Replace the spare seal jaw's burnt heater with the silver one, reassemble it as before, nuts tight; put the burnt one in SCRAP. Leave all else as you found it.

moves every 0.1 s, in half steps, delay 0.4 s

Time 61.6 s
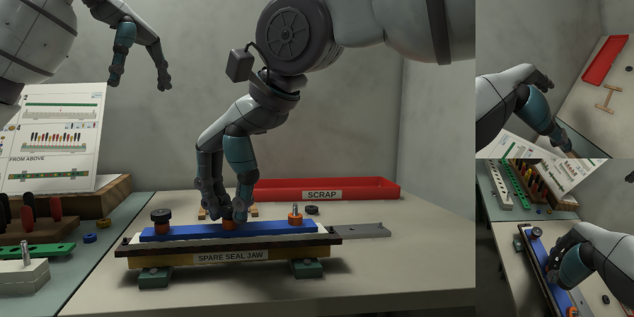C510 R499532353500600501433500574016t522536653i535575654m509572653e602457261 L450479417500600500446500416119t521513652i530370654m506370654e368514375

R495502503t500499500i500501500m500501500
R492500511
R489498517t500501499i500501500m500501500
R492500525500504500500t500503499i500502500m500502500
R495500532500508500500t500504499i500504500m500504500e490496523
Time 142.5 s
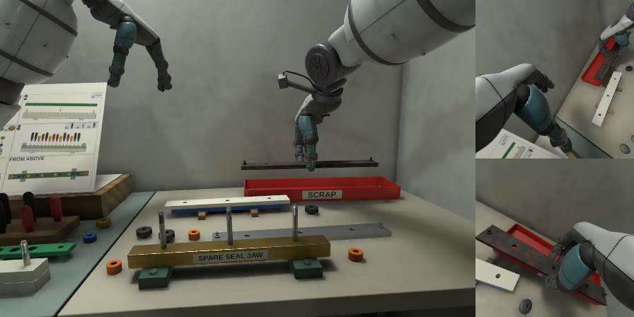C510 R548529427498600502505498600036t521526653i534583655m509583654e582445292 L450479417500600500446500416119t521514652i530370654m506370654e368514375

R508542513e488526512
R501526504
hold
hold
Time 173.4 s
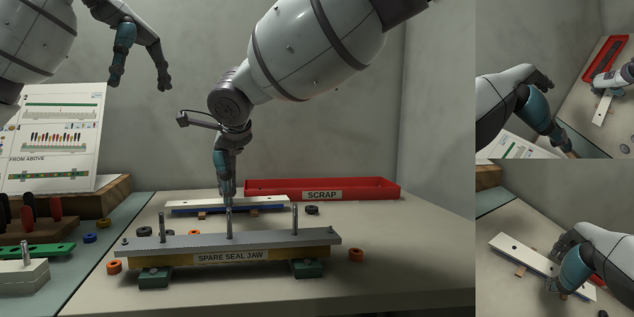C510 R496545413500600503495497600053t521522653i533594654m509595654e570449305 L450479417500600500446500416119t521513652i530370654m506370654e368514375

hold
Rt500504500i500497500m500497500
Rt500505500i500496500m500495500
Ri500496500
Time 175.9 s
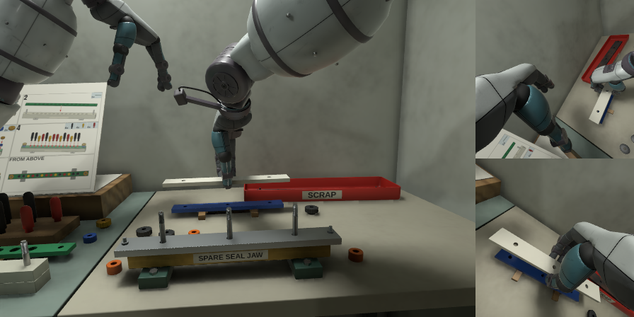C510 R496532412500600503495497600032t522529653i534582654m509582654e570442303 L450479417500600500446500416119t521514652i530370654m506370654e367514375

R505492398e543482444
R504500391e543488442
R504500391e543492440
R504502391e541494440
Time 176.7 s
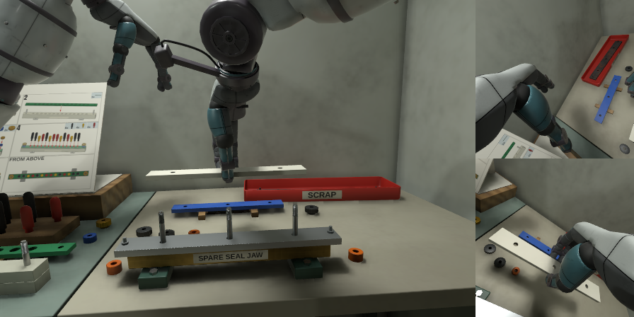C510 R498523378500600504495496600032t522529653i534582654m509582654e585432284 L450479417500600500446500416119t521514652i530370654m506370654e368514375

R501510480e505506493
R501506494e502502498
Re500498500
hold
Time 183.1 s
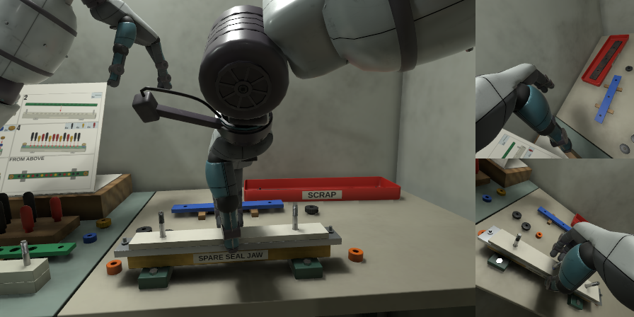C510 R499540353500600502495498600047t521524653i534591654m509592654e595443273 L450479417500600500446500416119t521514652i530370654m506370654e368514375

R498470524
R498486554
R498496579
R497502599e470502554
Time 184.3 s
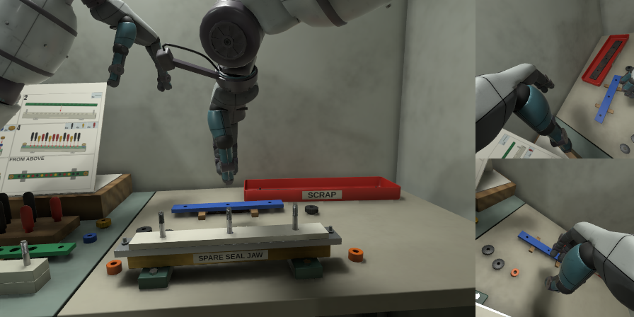C510 R497524383500600502496498600047t521524653i534591654m509592654e582432288 L450479417500600500446500416119t521514652i530370654m506370654e368514375

R500568540e483550530
R501568518e491546521
R501556504
R500530500
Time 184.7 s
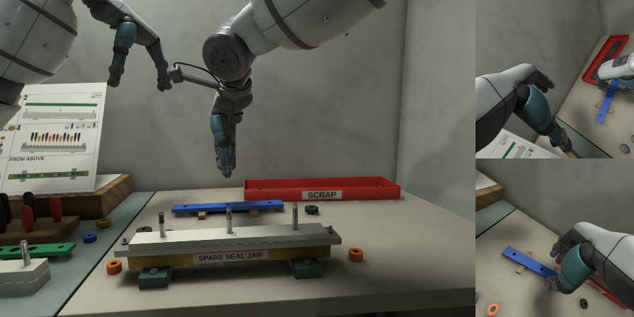C510 R496526405500600502497498600047t521524653i534591654m509592654e572436300 L450479417500600500446500416119t521514652i530370654m506370654e368514375

hold
hold
hold
R501516496
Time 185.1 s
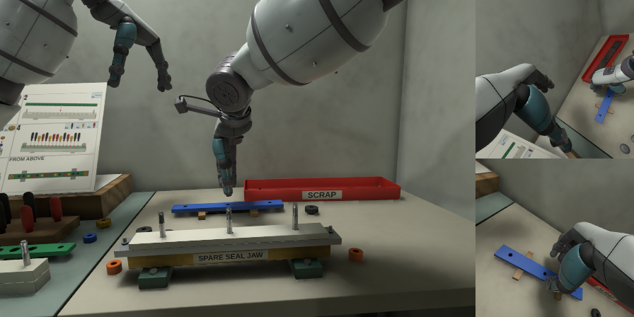C510 R496539413500600503497497600047t521524653i534591654m509592654e570445304 L450480417500600500446500416119t521514652i530370654m506370654e368514375

R499530494
R499536494
R500532498
R500526500e497512504
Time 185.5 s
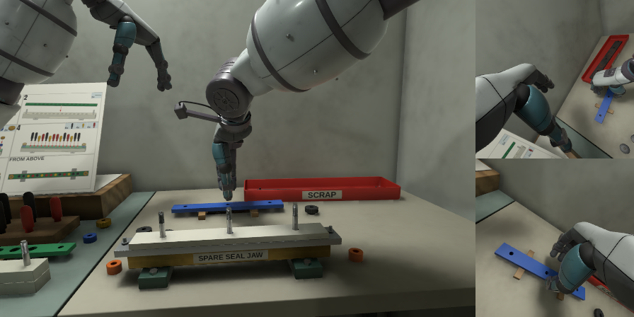C510 R496541412500600503497497600047t521524653i534591654m509592654e570446305 L450479417500600500446500416119t521514652i530370654m506370654e368514375

R500520500
R500510500
hold
hold
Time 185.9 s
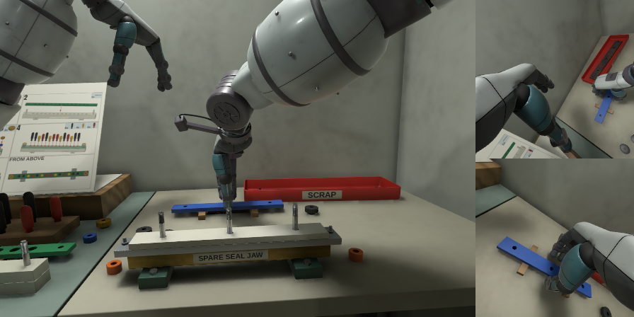C510 R496547412500600503497497600047t521524653i534591654m509592654e570451305 L450479417500600500446500416119t521514652i530370654m506370654e368514375

hold
Rt500504500i500498500m500497500
Rt500505500i500496500m500495500
Rt500505500
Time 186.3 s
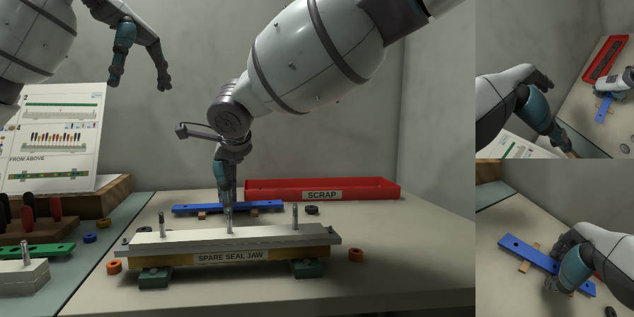C510 R496550411500600503497497600047t521524653i534591654m509592654e570452305 L450479417500600500446500416119t521514652i530370654m506370654e368514375

Rt500504500i500496500m500495500
Rt500504500i500497500m500495500
Ri500497500m500495500
Rt500504500i500497500m500495500
Rt500504500i500497500m500495500
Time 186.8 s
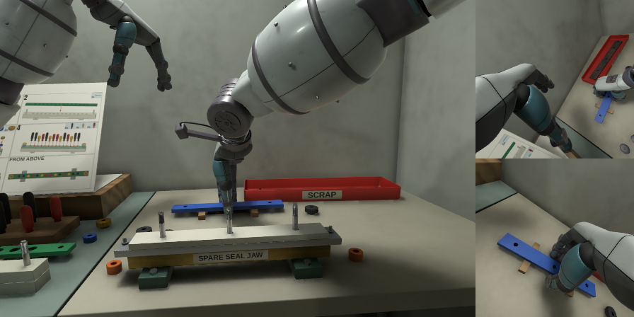C510 R496550411500600503497497600039t522528653i534588654m509588654e570452305 L450479417500600500446500416119t521514652i530370654m506370654e368514375

Rt500499500i500497501m500501500
Ri500497501
Ri500495500
Rt500509499i499497499m500495499
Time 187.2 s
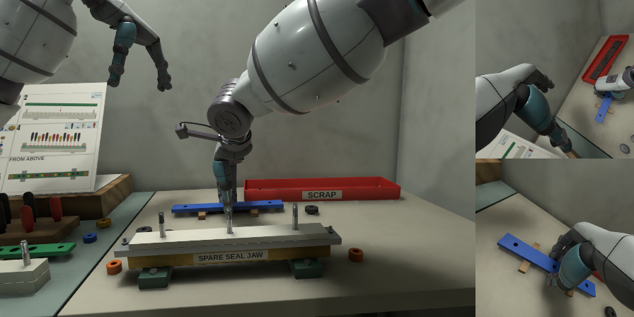C510 R496550411500600503497497600031t522532653i534584654m509582655e570452305 L450479417500600500446500416119t521514652i530370654m506370654e368514375

Rt501518496i499494498m500491497
Rt502525493i498491497m499488496
R500492500
R500476500i499489497m499488496
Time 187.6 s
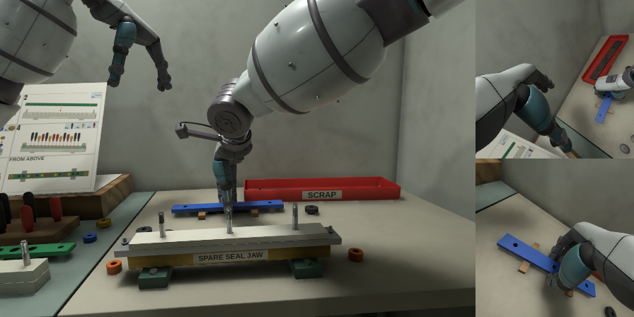C510 R496550412500600503497497600031t522531653i534582655m509583655e570452305 L450479417500600500446500416119t521514652i530370654m506370654e368514375

R500450502t502522494
R500428500e501452492
R499414496e502438486
R500412490e505442482
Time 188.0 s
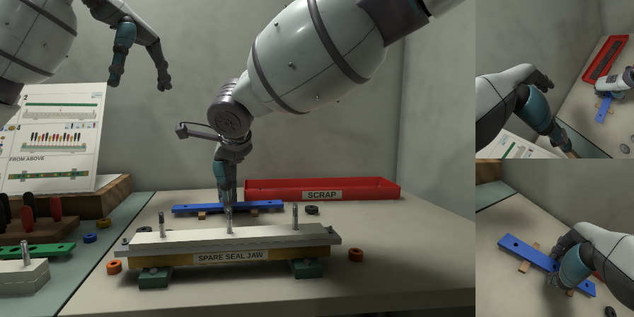C510 R496550411500600503497497600026t521534653i533581655m509581654e570451305 L450479417500600500446500416119t521514652i530370654m506370654e368514375

R502422476e510448477
R503446454e519458468
R504458436
R505478414
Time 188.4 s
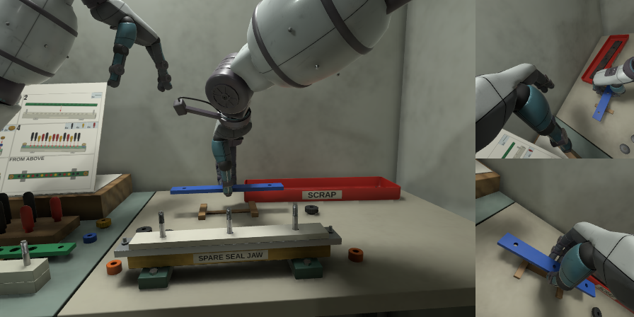C510 R496539412500600503497497600026t521534653i534581655m509581654e571443303 L450480417500600500446500416119t521514652i530370654m506370654e368514375

R505490398e543482444
R504498391498498500500e543486442
R504498391e541490441
R502500391e539492441
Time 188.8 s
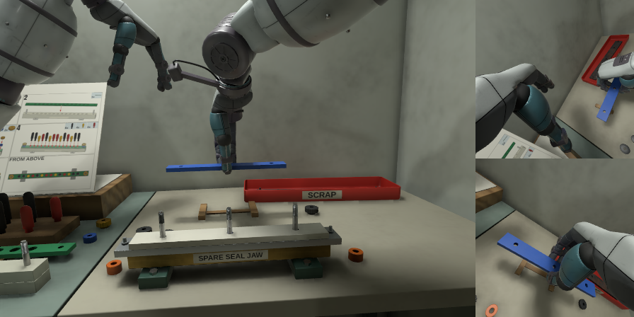C510 R496524403500600504497496600026t521534653i534581655m509581654e575434296 L450479417500600500446500416119t521514652i530370654m506370654e368514375

R503500397e535494445
R504500410e530494450
R503502430e522500463
R501508454e513502478
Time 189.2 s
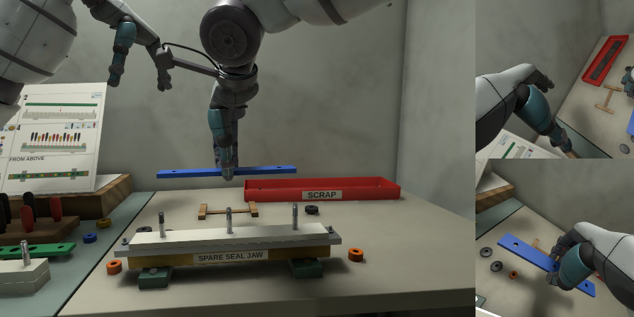C510 R498523381500600504496496600026t521534653i534581655m509581654e584431284 L450479417500600500446500416119t521514652i530370654m506370654e368514375

R501508478e505502491
Re503500496
hold
hold
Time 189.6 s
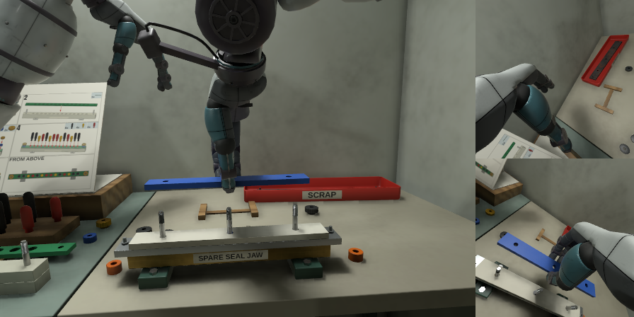C510 R498523362500600504496496600026t521534653i534581655m509581654e591431274 L450479417500600500446500416119t521514652i530370654m506370654e368514375

hold
R500502486
R500506474
R499508467500500498500
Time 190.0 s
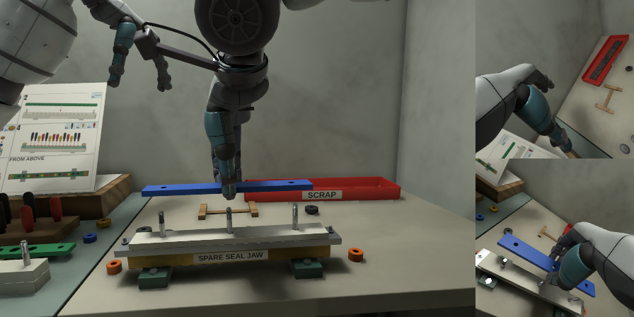C510 R499524359500600503496497600026t521534653i534581655m509581654e592432272 L450480417500600500446500416119t521514652i530370654m506370654e368514375

R499508469e505500491
R499512480e505504495
R499514492e504506499
R500510498
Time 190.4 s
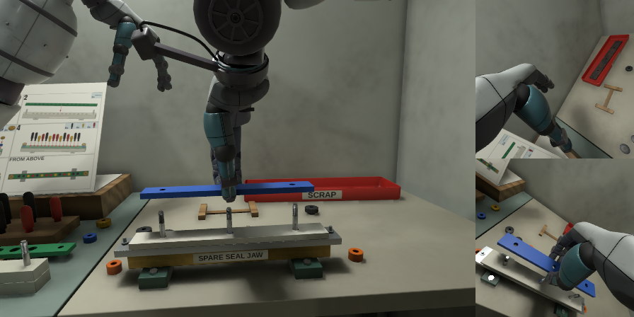C510 R499525357500600503496497600026t521534653i534581655m509581654e593432271 L450479417500600500446500416119t521514652i530370654m506370654e368514375

hold
hold
hold
R500502500
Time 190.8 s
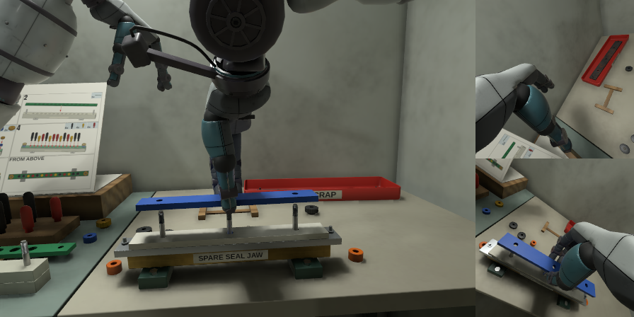C510 R499527352501600503496497600026t521534653i534581655m509581654e594434270 L450479417500600500446500416119t521514652i530370654m506370654e368514375

R500506500
R500510500
R500510500
R498510500
R498508500
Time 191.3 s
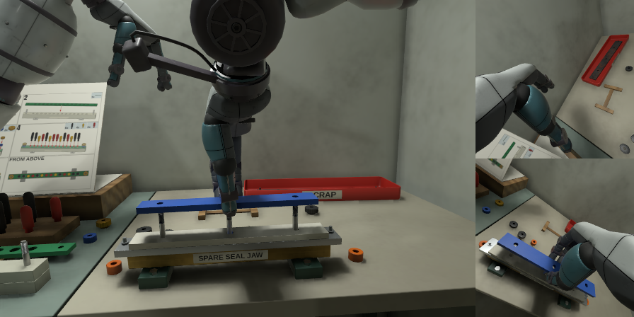C510 R499528352501600503496497600026t521534653i534581655m509581654e594434270 L450479417500600500446500416119t521514652i530370654m506370654e368514375

hold
R500502500
hold
hold
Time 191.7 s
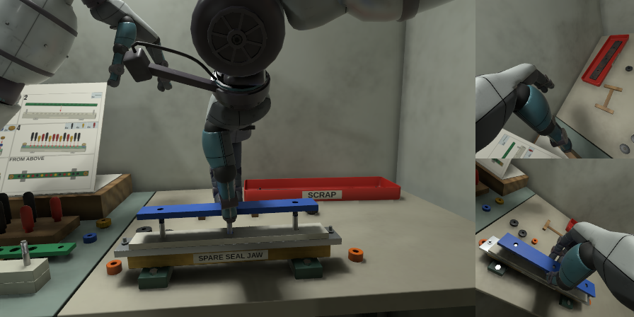C510 R498530352501600503496497600026t521534653i534581655m509581654e594436271 L450479417500600500446500416119t521514652i530370654m506370654e368514375

R500502500
R500506498
R500508498
R500508500502500500500
R500510500
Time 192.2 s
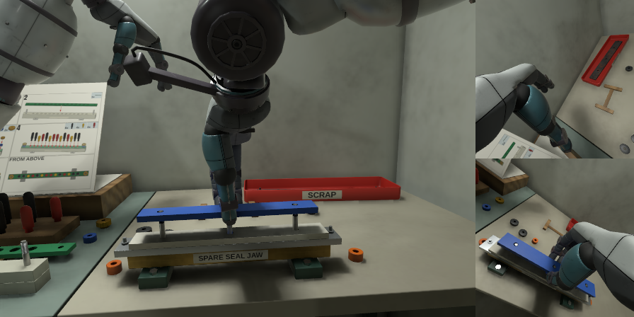C510 R499531352501600503496497600026t521534653i534581655m509581654e594437271 L450479417500600500446500416119t521514652i530370654m506370654e368514375

R500510500
hold
hold
hold
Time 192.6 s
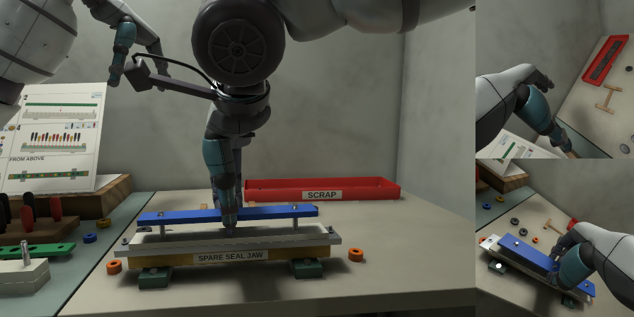C510 R499533352501600503496497600026t521534653i534581655m509581654e594438271 L450479417500600500446500416119t521514652i530370654m506370654e368514375

R500508500e497498504
R500518500
R500520500
R500514500
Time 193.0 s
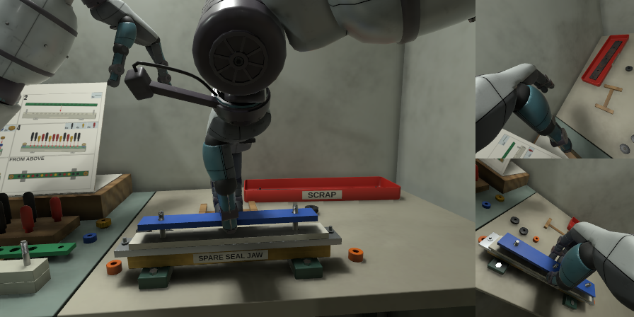C510 R499534352501600504496496600026t521534653i534581655m509581654e595440272 L450479417500600500446500416119t521514652i530370654m506370654e368514375

hold
hold
R500500500
hold
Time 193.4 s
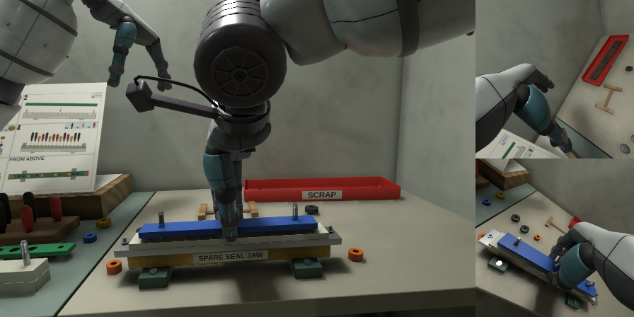C510 R499538352501600504496496600026t521534653i534581655m509581654e594441272 L450479417500600500446500416119t521513652i530370654m506370654e368514376

hold
hold
Rt501511498i499495499m500494498
Rt500499500i500499500m500499500
Ri500501500m500501500
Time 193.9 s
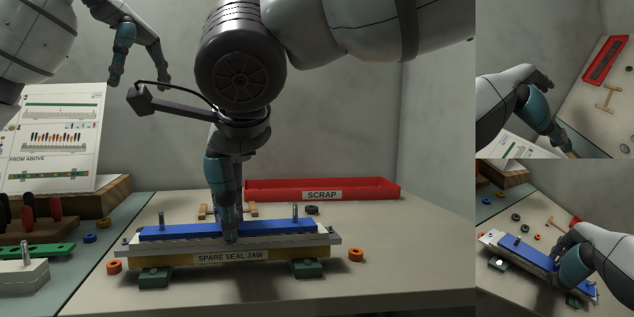C510 R499538352501600504496496600026t521534653i534581655m509581654e594442273 L450479417500600500446500416119t521514652i530370654m506370654e368514376

hold
Rt500501500i500501500m500501500
Rt500500499i500501500m500501500
Rt500496500i500505500m500505500
hold
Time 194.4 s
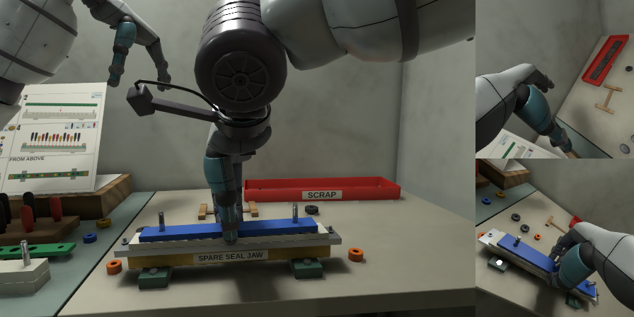C510 R499538352501600504496496600030t521531654i534581655m509581655e594442273 L450479417500600500446500416119t521514652i530370654m506370654e368514376

Rt500497500
Rt500500499
Rt500501500
hold
R500488500
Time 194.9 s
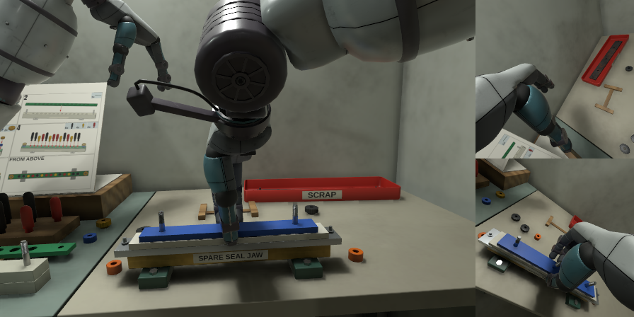C510 R499538352501600504496496600037t521529653i534586655m509586655e594442273 L450479417500600500446500416119t521514652i530370654m506370654e368514376

R500470500
R500450500e498458488
R500440500e498450484
R508444499e499454478
R522464501
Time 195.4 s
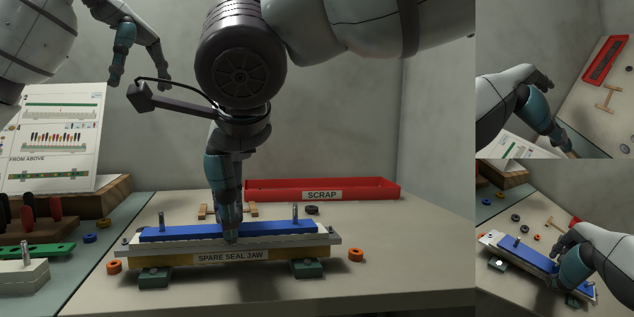C510 R499536352501600504496496600038t521529653i534587655m509587655e594442272 L450479417500600500446500416119t521513652i530370654m506370654e368514376

R544482503498500500500
R570496504
R589500503498500502500e527498429
R601502503498500502500
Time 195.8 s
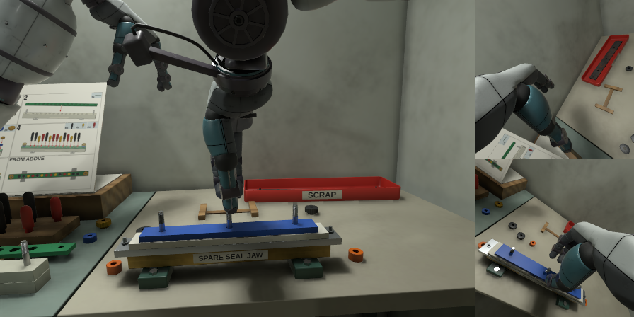C510 R500525352501600504496496600038t521529653i534587655m509587655e594433269 L450479417500600500446500416119t521514652i530370654m506370654e368514375

R604498506498500502500
R606500506e522498424
R604504506498500500500
R602512505496500499500
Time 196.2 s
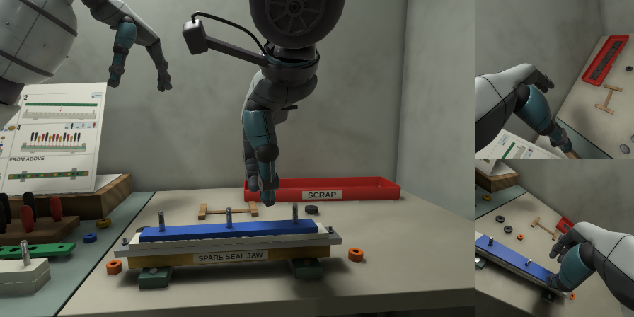C510 R515524353501600503496497600038t521529653i534587655m509587655e599431258 L450479417500600500446500416119t521513652i530370654m506370654e368514375

R590526504e514530460
R572544505e519554466
R550564502
R530578501
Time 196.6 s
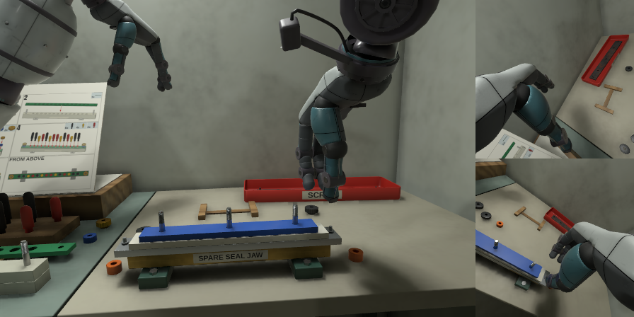C510 R537525354500600501496499600038t521529653i534587655m509587655e604431242 L450479417500600500446500416119t521514652i530370654m506370654e368514375

R514574502
R504562501500500500500e502534514
R500538500e500518510
hold
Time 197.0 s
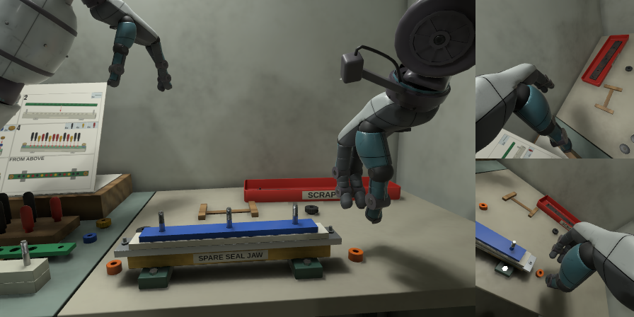C510 R551535355500600500496500600038t521529653i534587655m509587655e607440235 L450479417500600500446500416119t521514652i530370654m506370654e368514375

R500502500
hold
hold
R490504502t500501500i500498500m500499500
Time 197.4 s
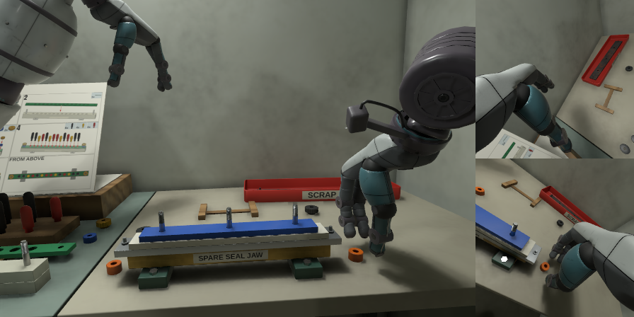C510 R552546355500600500496500600038t521529653i534587655m509587655e608447237 L450479417500600500446500416119t521513652i530370654m506370654e368514375

R479510503t500506499i499496499m500497499
R481518503t500501500i500498500m500498500
R490522502t500503499i500498499m500498499
R496522501t500499500i500501500m500499500
R498522500
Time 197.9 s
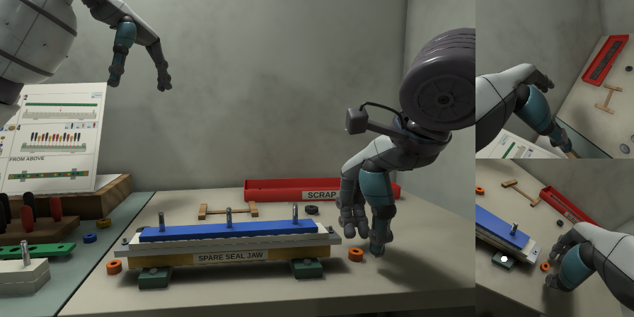C510 R552546355500600500496500600038t521529653i534587655m509587655e608448238 L450479417500600500446500416119t521514652i530370654m506370654e368514375

hold
R500504500
hold
hold
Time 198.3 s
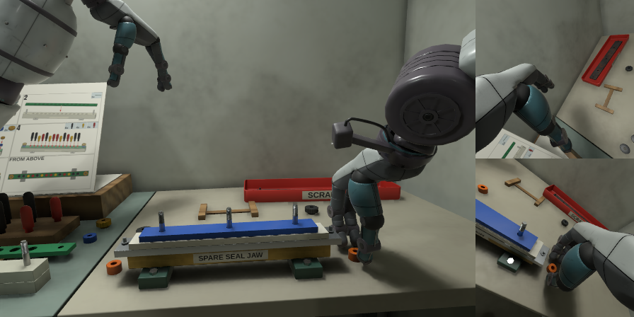C510 R549551356500600500496500600031t522532653i534584654m509585654e608451240 L450479417500600500446500416119t521514652i530370654m506370654e368514375

Rt500502500i500498500m500497500
Rt500503500i500497500m500495500
Rt500504500i500496500
Ri500496500m500495500
Rt500503500i500496500m500495500
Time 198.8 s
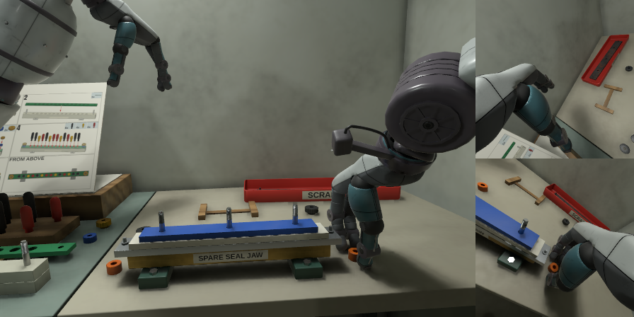C510 R549552356500600500496500600032t521531653i533584654m509584654e608452240 L450479417500600500446500416119t521514652i530370654m506370654e368514375

Rt500504500i500496500m500495500
Ri500496500m500495500
Rt500504500i500496500m500495500
Rt500504500i500496500m500495500
